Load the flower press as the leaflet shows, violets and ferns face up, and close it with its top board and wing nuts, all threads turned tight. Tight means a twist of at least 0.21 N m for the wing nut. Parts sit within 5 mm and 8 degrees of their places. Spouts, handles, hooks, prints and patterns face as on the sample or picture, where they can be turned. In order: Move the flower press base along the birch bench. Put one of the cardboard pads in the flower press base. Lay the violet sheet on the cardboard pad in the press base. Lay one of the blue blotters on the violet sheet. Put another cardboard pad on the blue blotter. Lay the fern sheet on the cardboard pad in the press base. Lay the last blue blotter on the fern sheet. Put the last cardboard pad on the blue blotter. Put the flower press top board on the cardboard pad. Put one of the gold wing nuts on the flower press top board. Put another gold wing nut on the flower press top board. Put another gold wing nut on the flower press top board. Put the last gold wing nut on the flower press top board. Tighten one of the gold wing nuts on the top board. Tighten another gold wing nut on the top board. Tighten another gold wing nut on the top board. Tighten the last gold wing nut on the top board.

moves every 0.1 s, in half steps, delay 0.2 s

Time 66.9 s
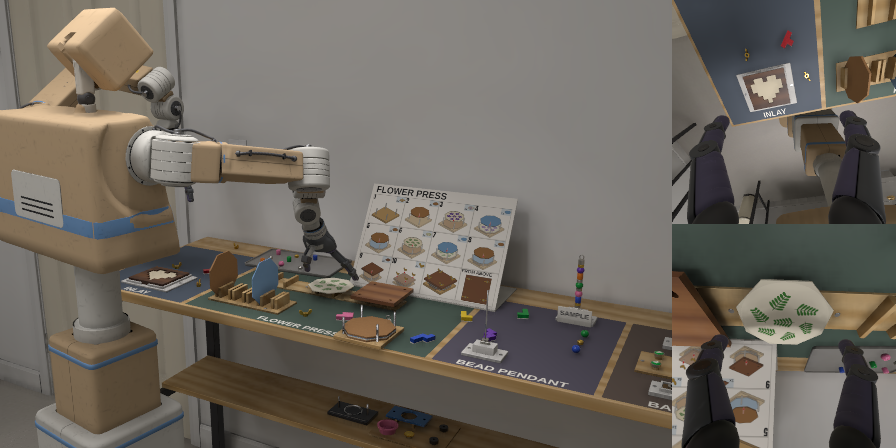C514 R496654717524587544413500549126t500425646i500574647e484568637 L387604742500600500578500437126t500575646i500426647e335519749

hold
hold
hold
R500498496
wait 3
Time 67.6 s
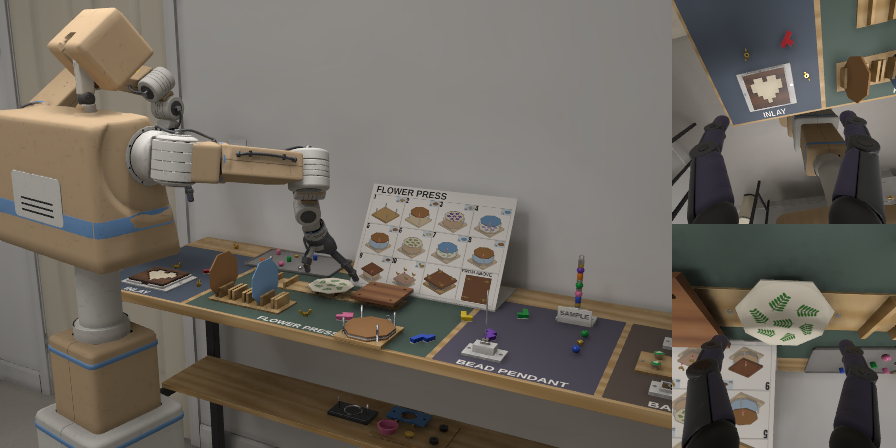C514 R496654717524587544413499549126t500425646i500574647e484569636 L387604742500600500578500437126t500575646i500426647e335519749

R498506499
R498516499
R499524497e491512512
R497526497
R496522499
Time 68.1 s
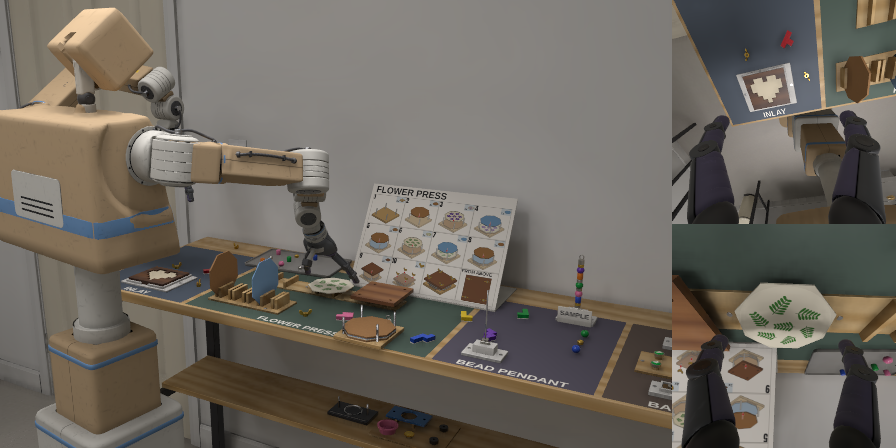C514 R496658717524587544413500549126t500425646i500574647e483570637 L387604742500600500578500437126t500575646i500426647e335519749

R499518497
R499510497
hold
hold
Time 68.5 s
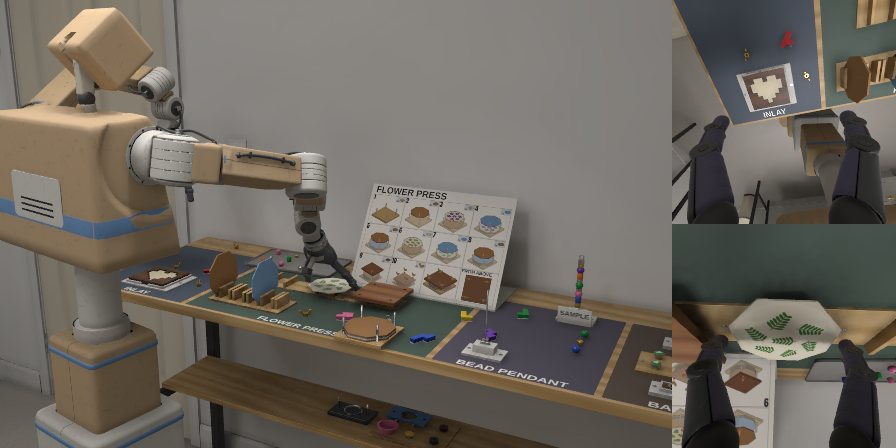C514 R496662717524587544413499549126t500425646i500574647e482573638 L387604742500600500578500437126t500575646i500426647e335519749

hold
Rt500512500i500488500
hold
Rt500506500i500497500
Rt500501501i500497501
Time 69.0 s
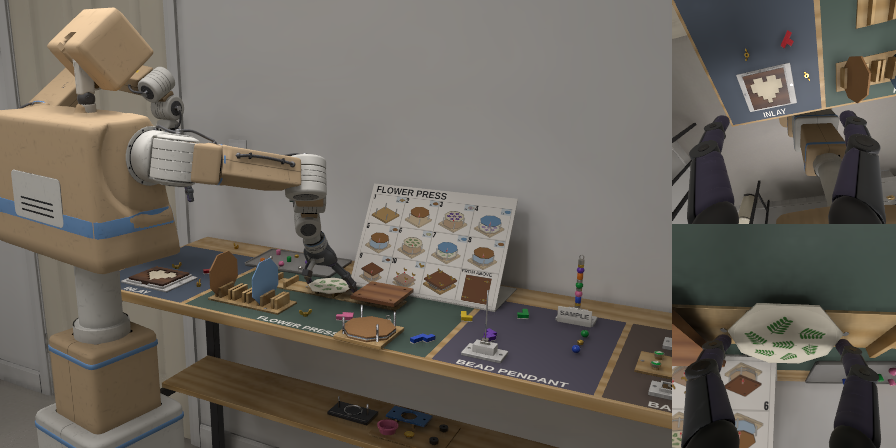C514 R496662717524587544413499549113t500435646i500565647e482573638 L387604742500600500578500437126t500575646i500426647e335519749

Rt500504502i500491503
Rt500506501i500489502
Rt500507501
hold
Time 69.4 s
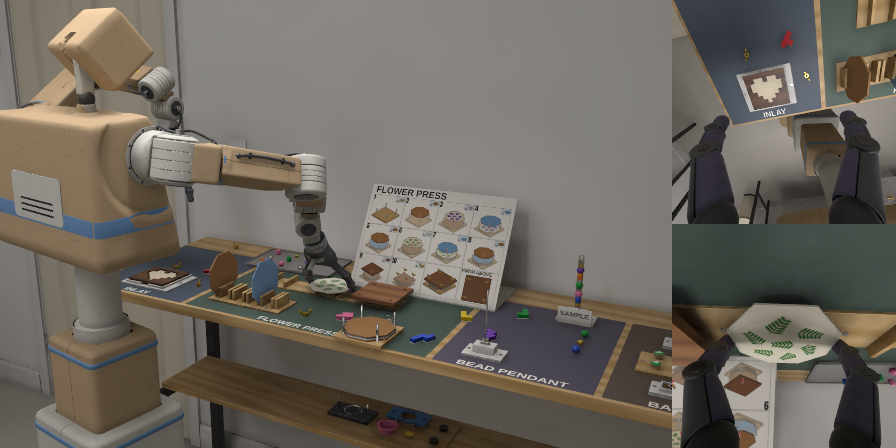C514 R496662717524587544413500549112t500435647i500564648e482573638 L387604742500600500578500437126t500575646i500426647e335519749

Rt500507501
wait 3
R497488497
R498476495
R504452484
R508436467
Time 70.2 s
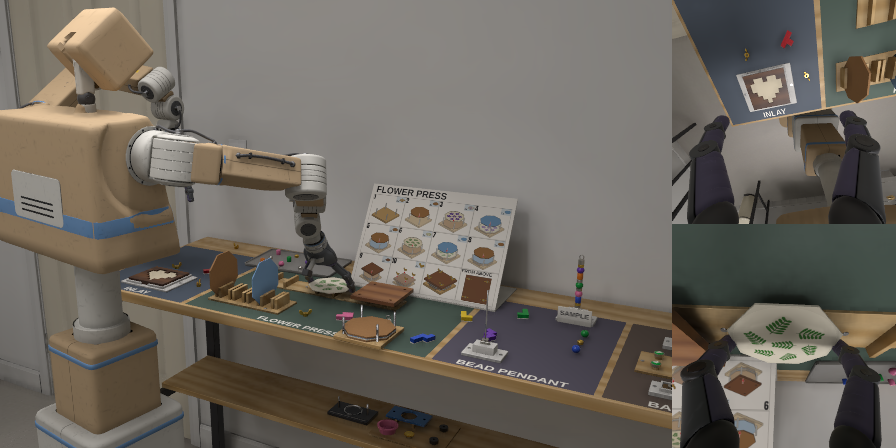C514 R496660716524586544413500549111t500436646i500564647e483571637 L387604742500600500578500437126t500575646i500426647e335519749

R517432438
R525442413
R531464396e532468405
R536484383
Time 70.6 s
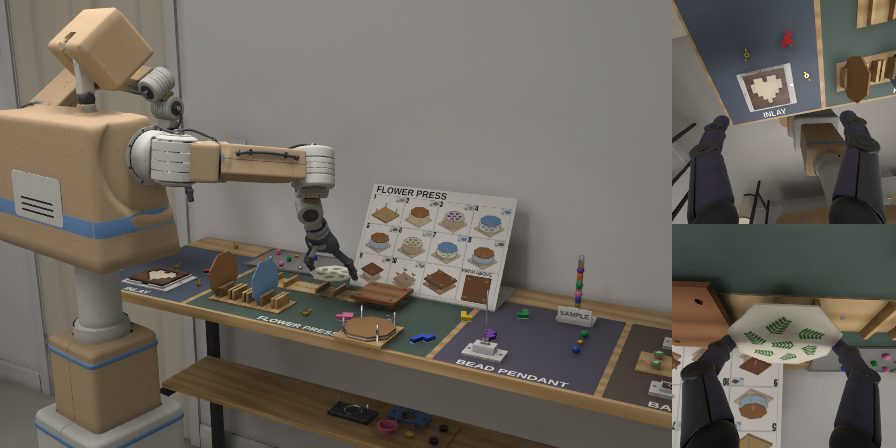C514 R499649708525586544413500549111t500436646i500564647e490564624 L387604742500600500578500437126t500575646i500426647e335519749

R535496381497502501500
R536498379
R536498379
R533498380500502500500
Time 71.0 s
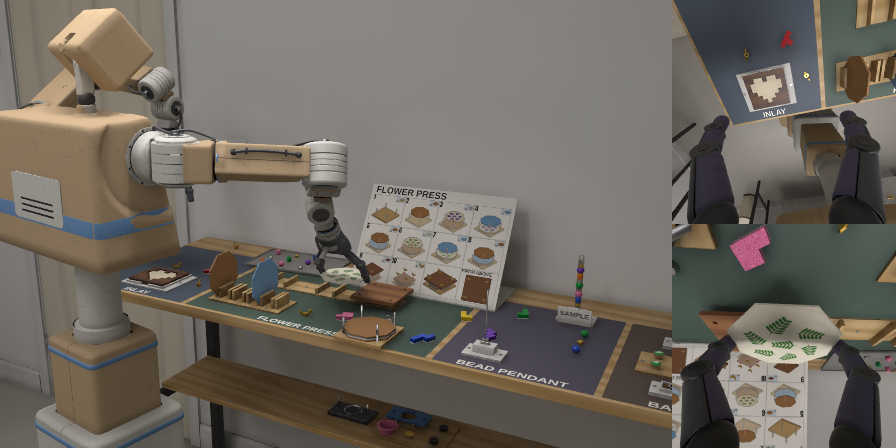C514 R507646684525587543413500550111t500436646i500564647e494561600 L387604741500600500578500437126t500575646i500426647e335519749

R533496382
R531498392
R526506409
R520514431
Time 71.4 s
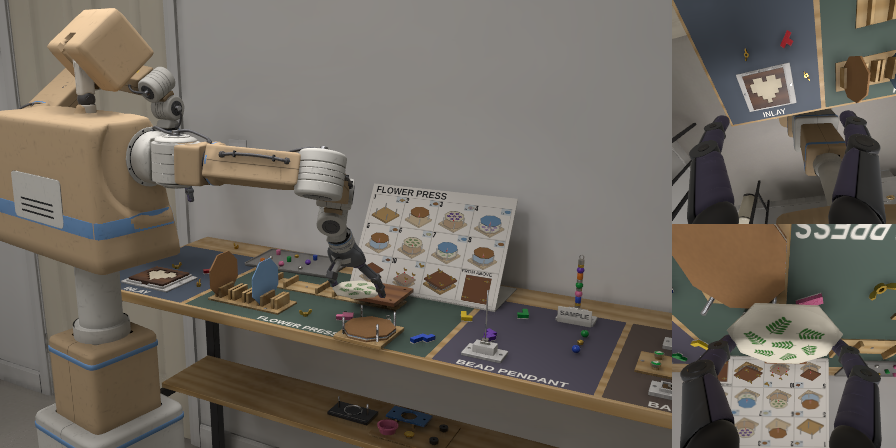C514 R514646659525587543414500551111t500436646i500564647e489561576 L387604741500600500578500437126t500575646i500426647e334520749

R510520457
R504520478
R501512492
hold
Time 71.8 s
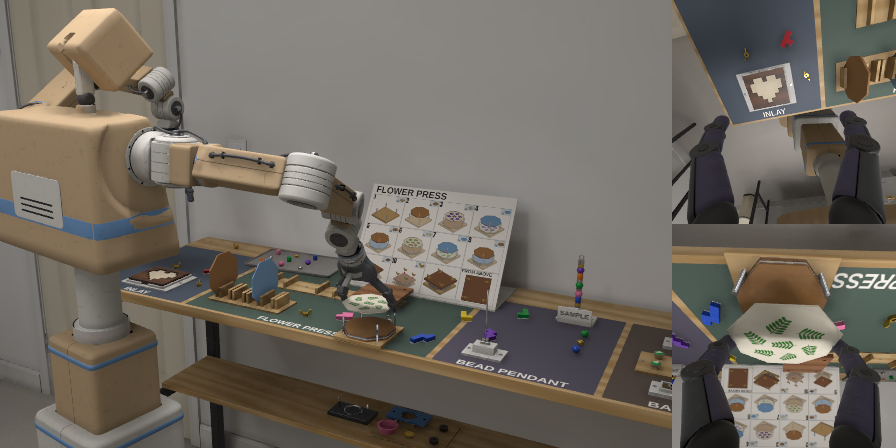C514 R519650646525587543414500551111t500436646i500564647e486561569 L387604741500600500578500437126t500575646i500426647e334520749

hold
hold
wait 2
R495496502
hold
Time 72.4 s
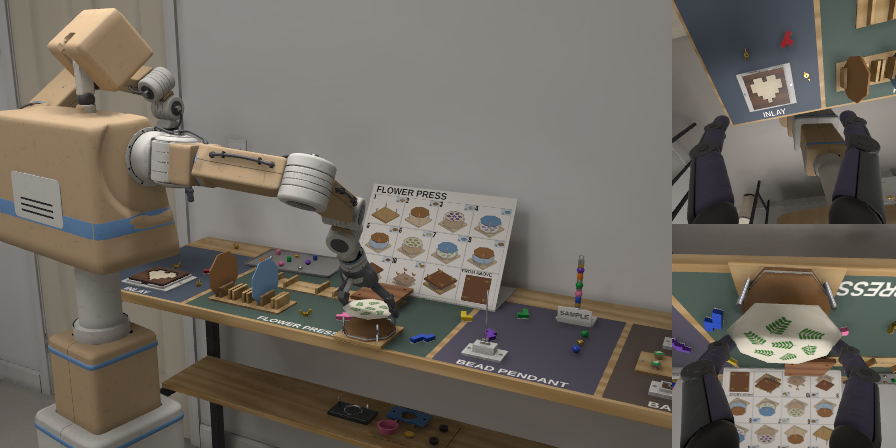C514 R519651645525587543414500551111t500436646i500564647e486561569 L387604741500600500578500437126t500575646i500426647e335520749

hold
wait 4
R498506499500502500500
R498514499
R498522499
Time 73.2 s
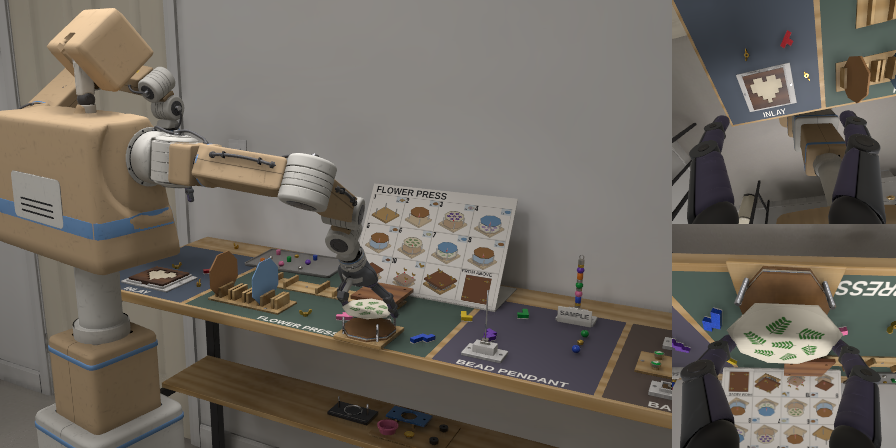C514 R519651646525587543414500551111t500436646i500564647e486562570 L387604741500600500578500437126t500575646i500426647e335520749

R498524499
R496526499
R496526499
R496522499e508502518
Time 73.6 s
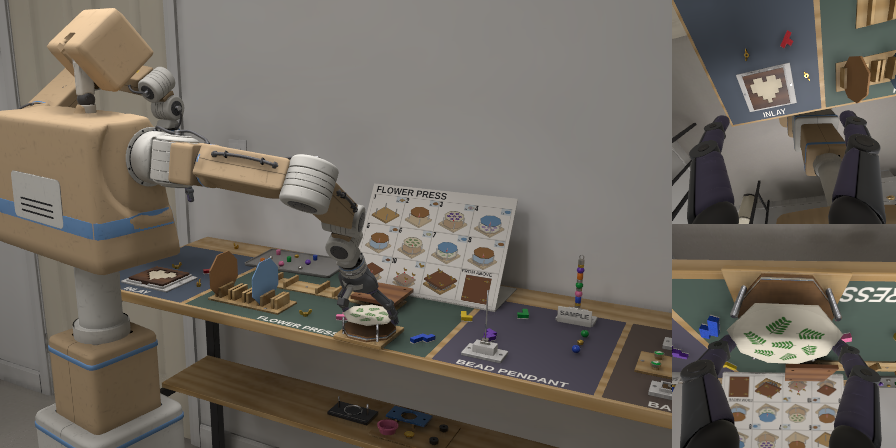C514 R519657646525587543414500552111t500436646i500564647e487563572 L387604741500600500578500437126t500575646i500426647e335520749

R497516501e506504517
R498506499e504506512
hold
hold
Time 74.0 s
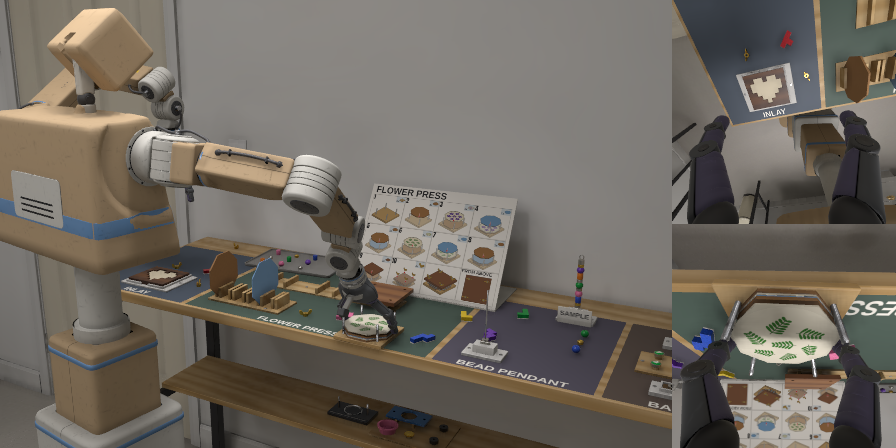C514 R519661646525587543414499552111t500436646i500564647e488564574 L387604742500600500578500437126t500575646i500426647e335519749

hold
Rt500504501i500493501
Rt500501500i500498500
Rt500499500i500501500
Rt500497500i500503500
Rt500495500i500505501
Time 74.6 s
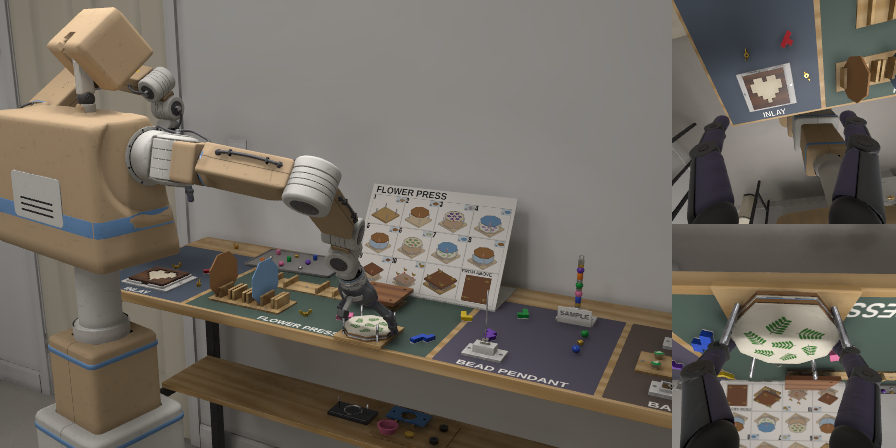C514 R519662645525587543414500552114t500435646i500565647e488564574 L387604741500600500578500437126t500575646i500426647e335519749

Rt500491500i500507500
Rt500493500
hold
hold
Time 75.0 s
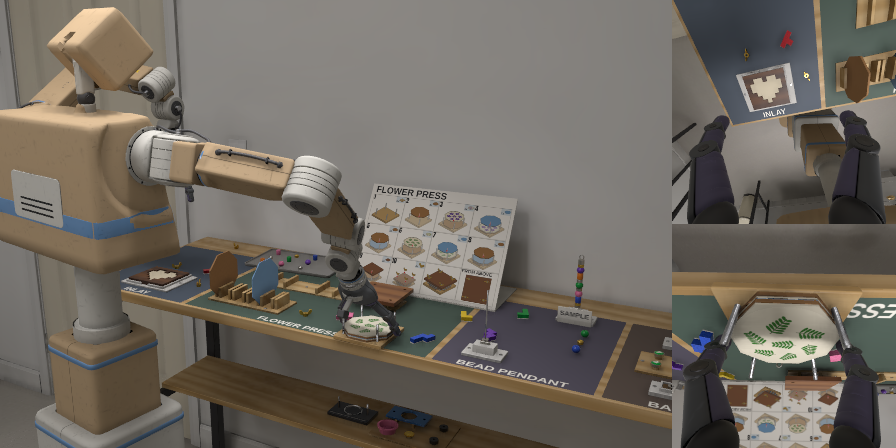C514 R519662645525587543414500552126t500426646i500573647e488564574 L387604741500600500578500437126t500575646i500426647e335519749

hold
R497490501
R496470500
R492446503501502503500
R480422512504510512500
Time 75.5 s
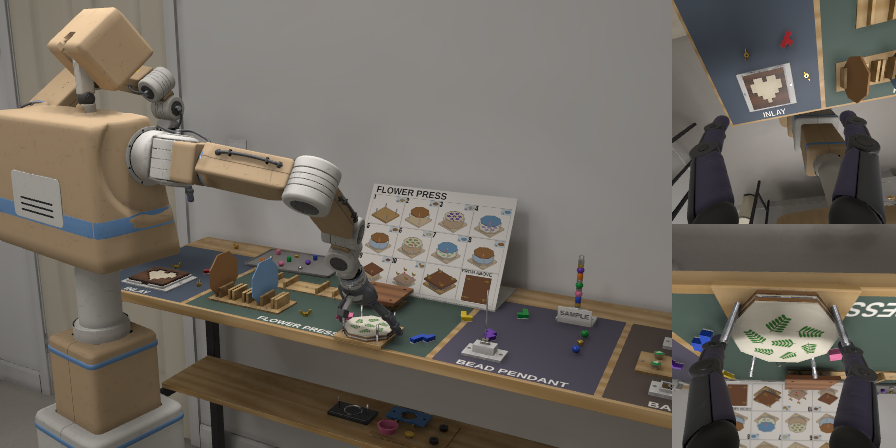C514 R519659646525587543414500552126t500425646i500574647e488563573 L387604742500600500578500437126t500575646i500426647e335519749

R466404528507518526500
R443408547509530544500
R422420564511540562500
R407446576507548576500
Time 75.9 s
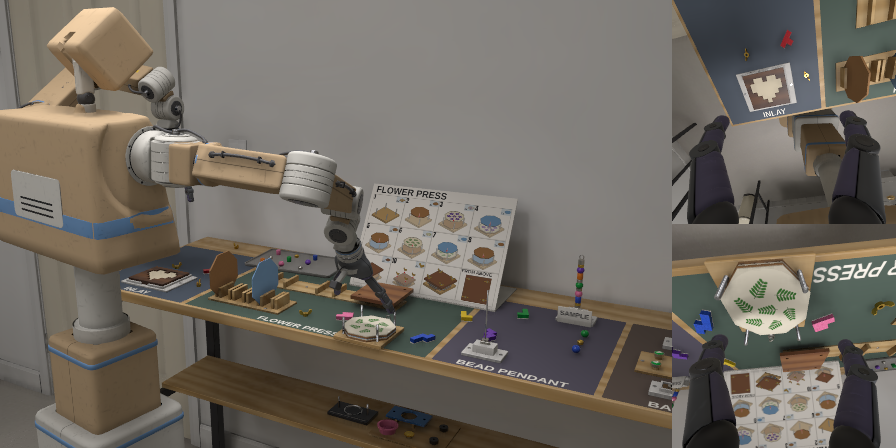C514 R512642651516588545423483562126t500425646i500574647e487559571 L387604741500600500578500437126t500575646i500426647e335519749

R401474580501550580500e527490570
R397490585494552581500
R400496582489550579500
R398498581482548581500
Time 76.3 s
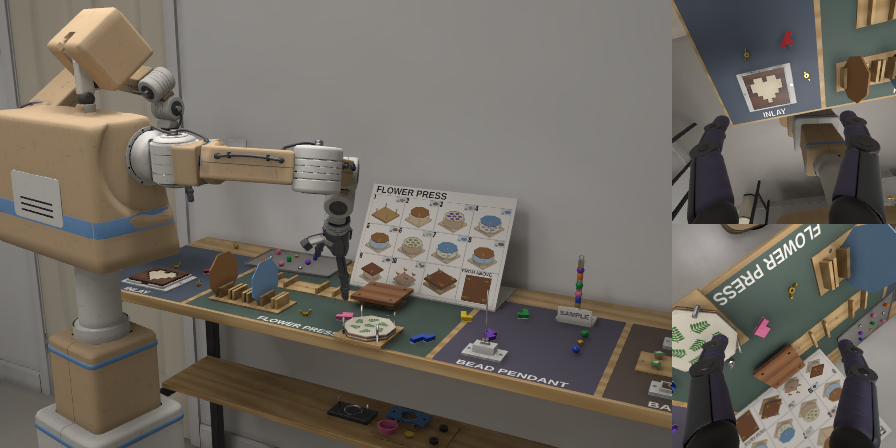C514 R489635669480586546476450583126t500425646i500574647e491557584 L387604742500600500578500437126t500575646i500426647e335519749

R398498583475546582500
R398500581470544578500
R402502578465540574500
R417506565467530562500
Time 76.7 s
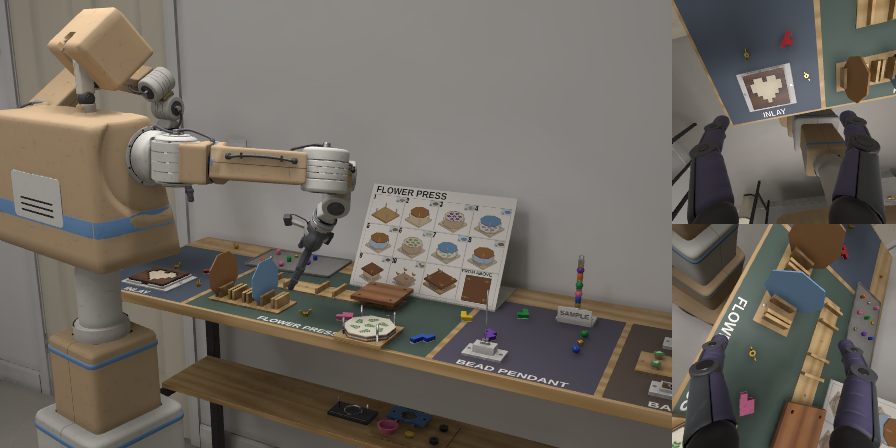C514 R470636685451576543526465590126t500425646i500574647e493563602 L387604742500600500578500437126t500575646i500426647e335519749

R435514552472522549500e483538573
R461520530482514530500e486528548
R478522513491508514500e491520529
R490514505
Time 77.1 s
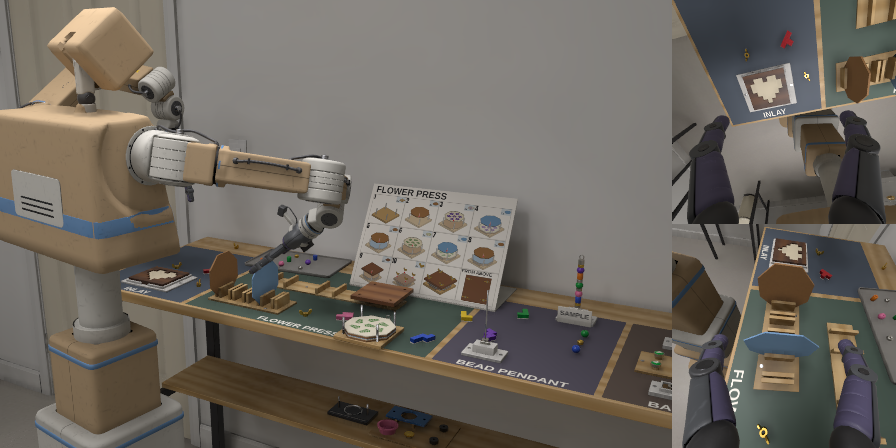C514 R456638696432563539548498588126t500425646i500574647e491571616 L387604742500600500578500437126t500575646i500426647e335519749

hold
hold
hold
hold
hold
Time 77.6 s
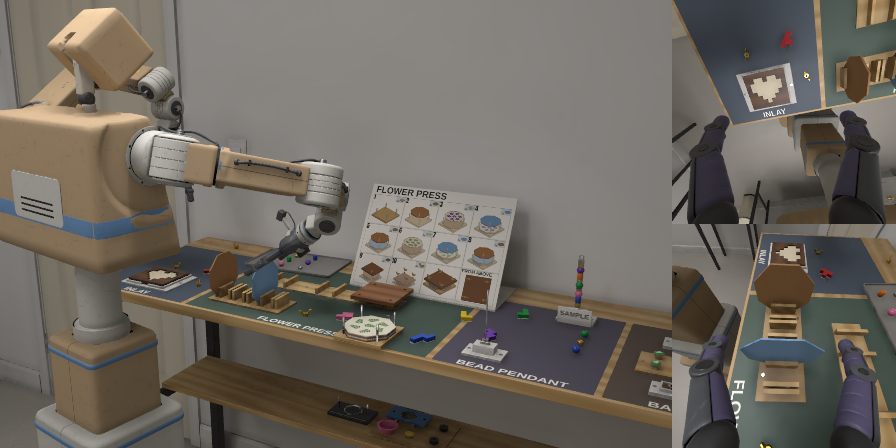C514 R455641696432562539549500587126t500425646i500574647e490573618 L387604742500600500578500437126t500575646i500426647e335519749

R497498497
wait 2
R498496499
hold
R496498499
R496510499
R498522499
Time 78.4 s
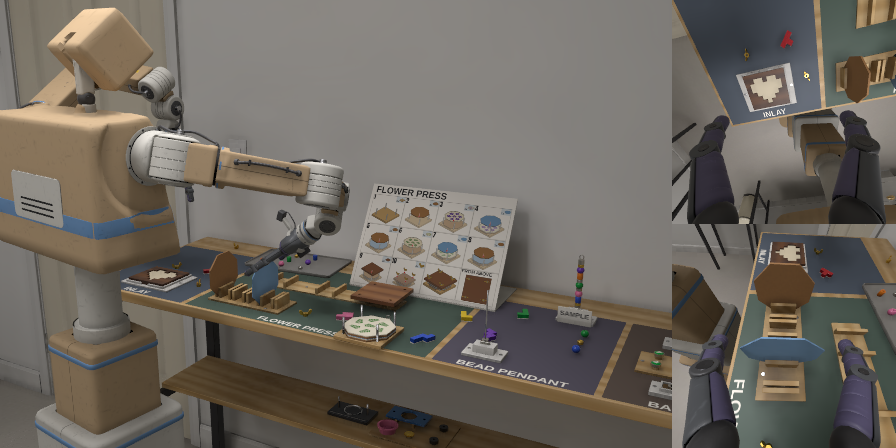C514 R455641696432562539549500587126t500425646i500574647e490573617 L387604742500600500578500437126t500575646i500426647e335519749

R498530499
R497532497500500500500
R497530497
R496524499
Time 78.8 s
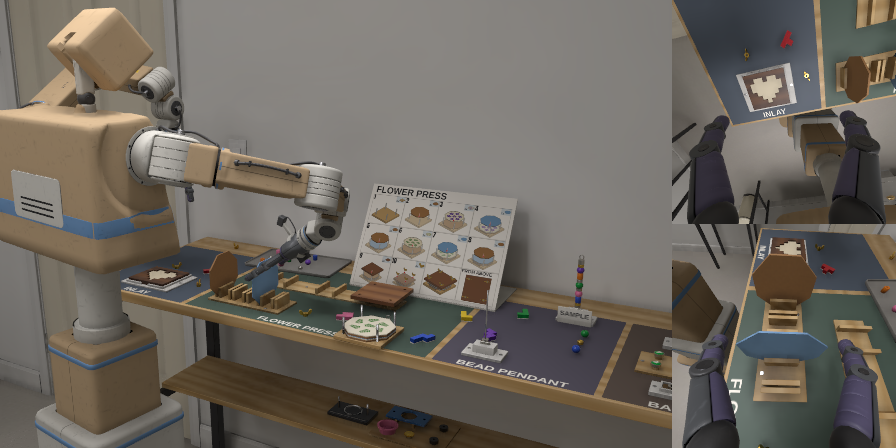C514 R455646696432562539549500587126t500425646i500574647e489576619 L387604742500600500578500437126t500575646i500426647e335519749

R498512499
R498502499
hold
hold
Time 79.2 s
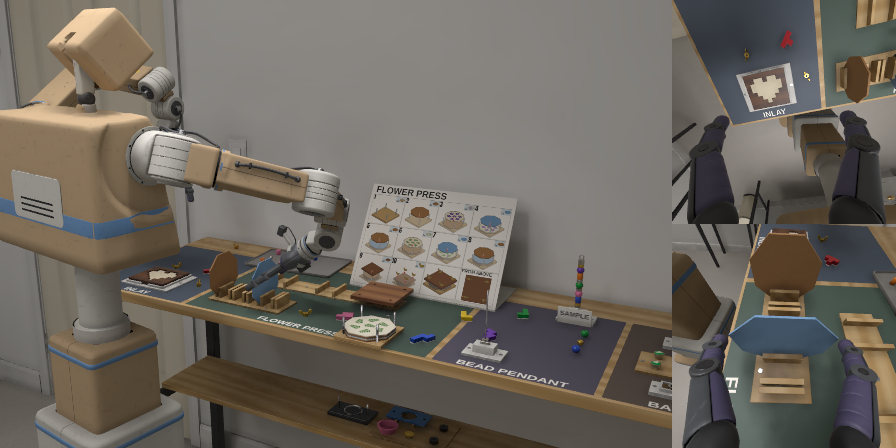C514 R455651696431562539549500587126t500425646i500574647e488578620 L387604742500600500578500437126t500575646i500426647e335519749

Rt500506500i500494500
Rt500512500i500488500
Rt500511500
Rt500502501i500497501
Rt500503502i500492503
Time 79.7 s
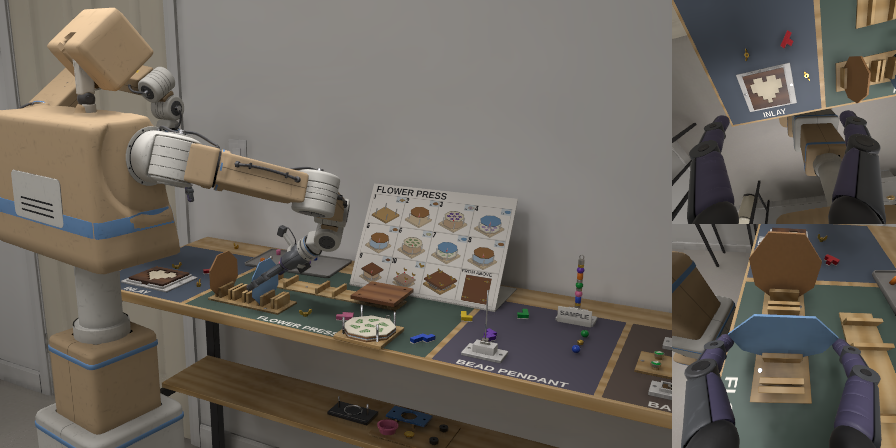C514 R455651696432562539549500587113t500435646i500565647e488578620 L387604742500600500578500437126t500575646i500426647e335519749

Ri500491503
Rt500506501i500491502
Ri500492501
hold
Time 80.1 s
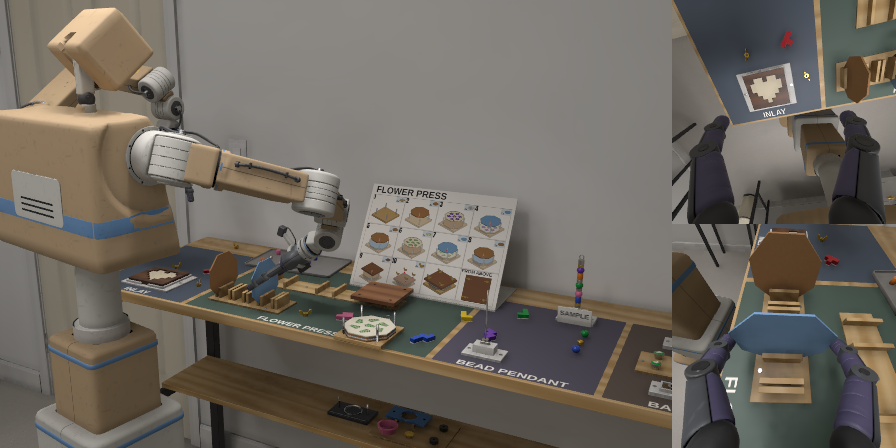C514 R455651696432562539549500587112t500435647i500563648e488578620 L387604742500600500578500437126t500575646i500426647e335519749

Rt500506501
Rt500507501i500491501
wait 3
R496488499
R496478499
R498458499
R501442498501500498500
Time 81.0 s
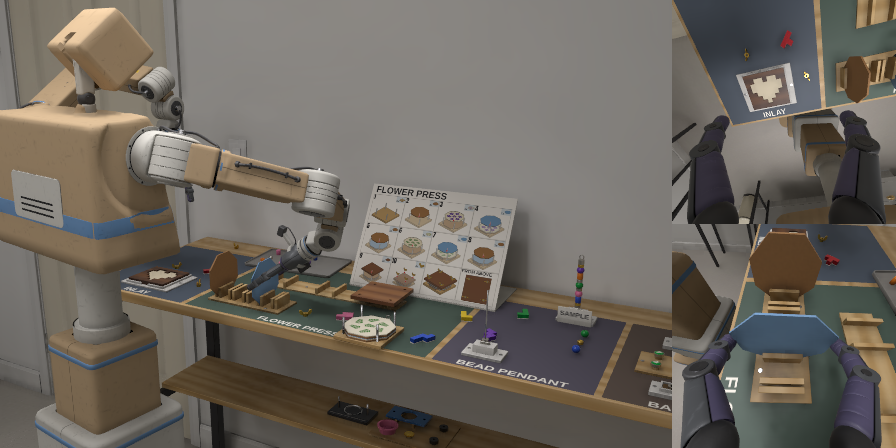C514 R455649696432562539549500587111t500435647i500564647e489577619 L387604742500600500578500437126t500575646i500426647e335519749

R506444490505498493500
R515454482512494485500
R534474466522488472500
R554486450530480456500
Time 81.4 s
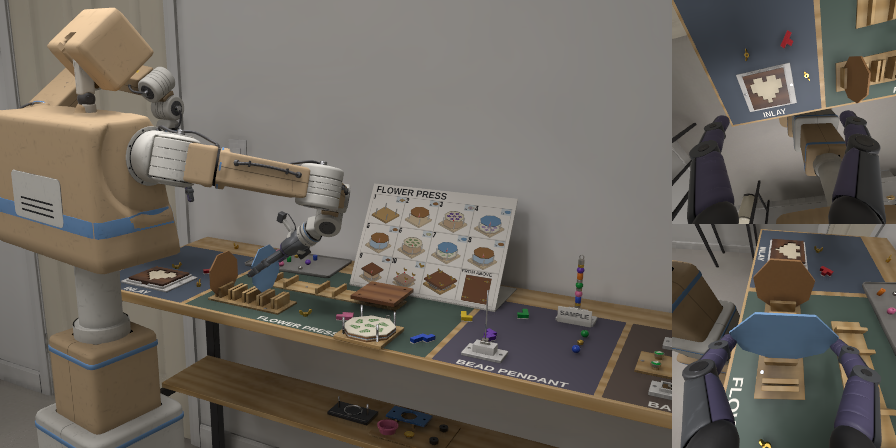C514 R457639694434564540548494588111t500435647i500564647e491571614 L387604742500600500578500437126t500575646i500426647e335519749

R571494433536474441500e508460417
R577496427537470431500e504460412
R583496425535464426500
R583496423529462423500
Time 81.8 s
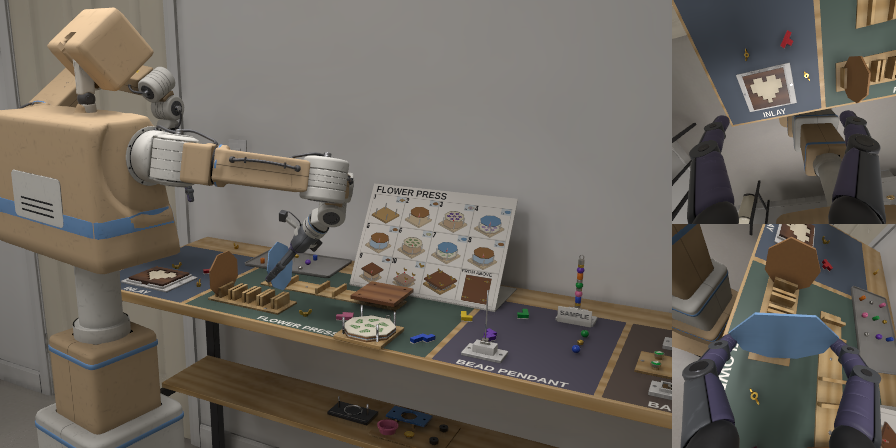C514 R472637682455575548522457587111t500435647i500564647e493564596 L387604741500600500578500437126t500575646i500426647e335519749

R583496425521460422500
R583498423516460420500
R585498423510458418500
R585500423504458418500
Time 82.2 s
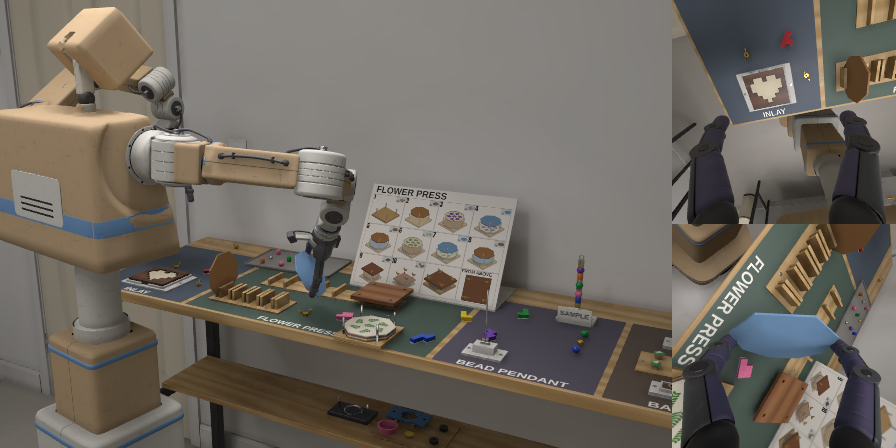C514 R489637668482582554475443579111t500435647i500564647e489560577 L387604741500600500578500437126t500575646i500426647e335519749

R580514426497460419500
R578530429493462422500
R563548443489468438500
R548558454489476451500
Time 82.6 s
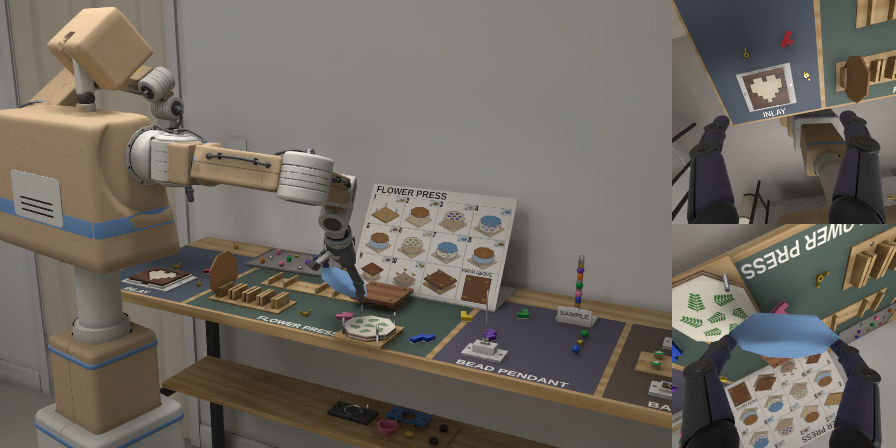C514 R508640652514582555428471563111t500435647i500564647e483560564 L387604741500600500578500437126t500575646i500426647e335519749

R527546474493486469500
R511528487498494484500
R501510496
R497502497499500497500
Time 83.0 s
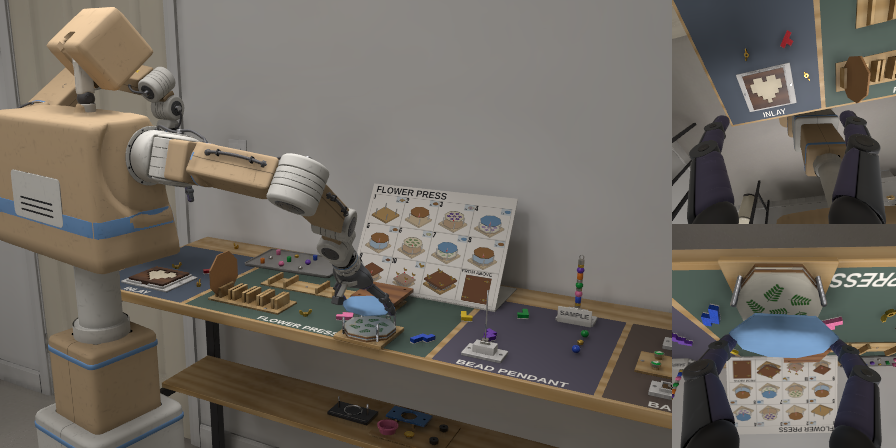C514 R518650644530579553414498551111t500435647i500564647e482561563 L387604741500600500578500437126t500575646i500426647e335519749

hold
hold
hold
R497496501
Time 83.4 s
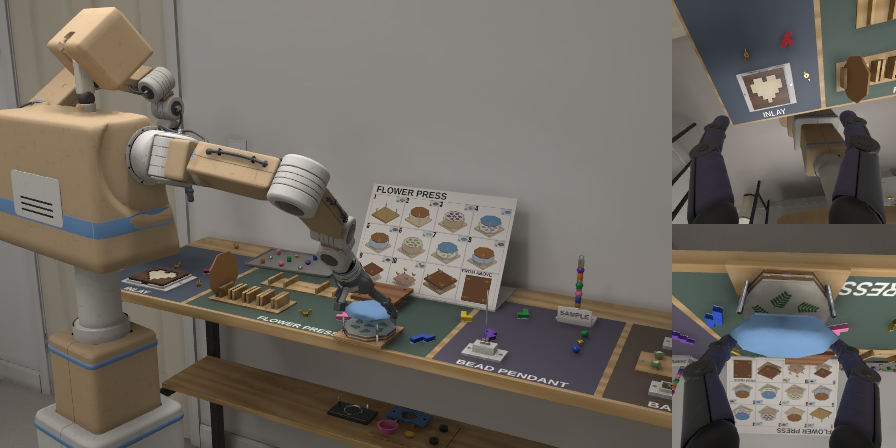C514 R518651644532579553414500551111t500435647i500564647e483562563 L387604741500600500578500437126t500575646i500426647e335519749

R497496503
hold
R497496503
hold
hold
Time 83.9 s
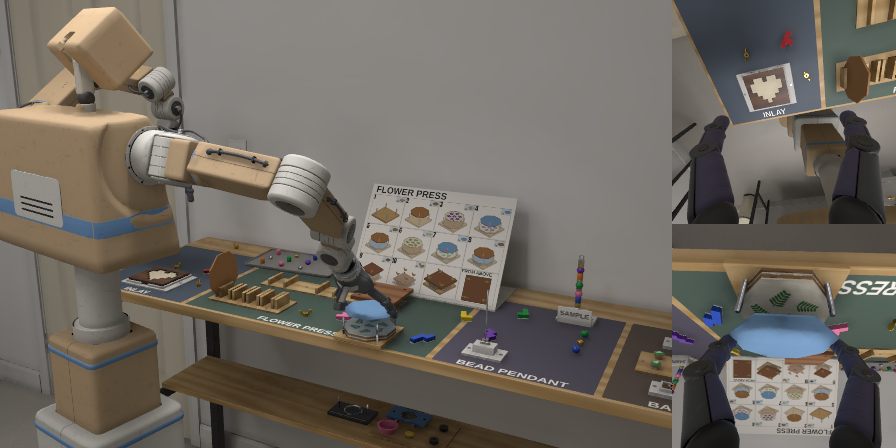C514 R518651644532579553414500551111t500435647i500564647e483562564 L387604741500600500578500437126t500575646i500426647e335519749

hold
R496496499
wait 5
R496496499
hold
Rt500506501i500489502
hold
hold
R497504497
R497512497
R497520497498500499500
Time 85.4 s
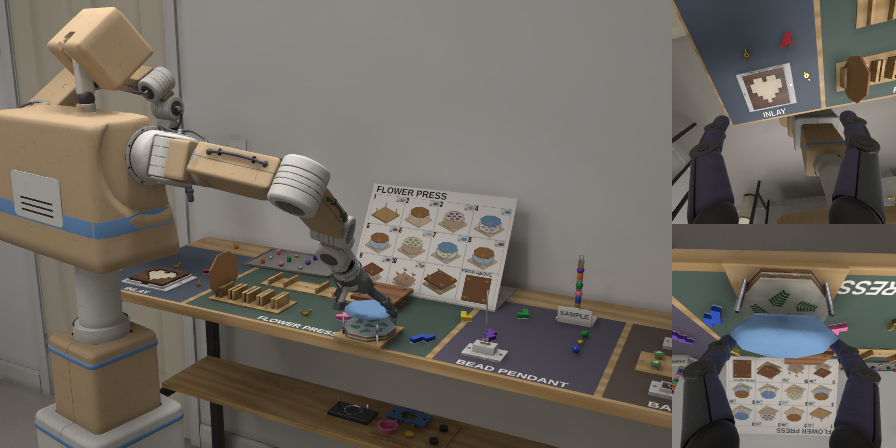C514 R518651644532579553414500551111t500435647i500563647e483562563 L387604741500600500578500437126t500575646i500426647e335519749

R496522499
R496524500
R498522499
R498518499
